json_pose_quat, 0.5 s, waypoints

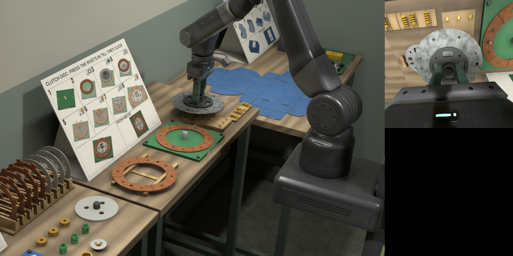R 540 -184 72, 1 0 -100, 1 100 0, 32. Base. Camera -200 1625 939, 34 -82 -45, -91 -42 7
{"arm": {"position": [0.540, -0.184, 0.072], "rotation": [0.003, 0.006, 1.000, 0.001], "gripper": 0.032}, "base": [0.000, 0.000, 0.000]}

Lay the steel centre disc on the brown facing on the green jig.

{"arm": {"position": [0.495, -0.074, 0.075], "rotation": [0.000, 0.006, 1.000, 0.002], "gripper": 0.022}}
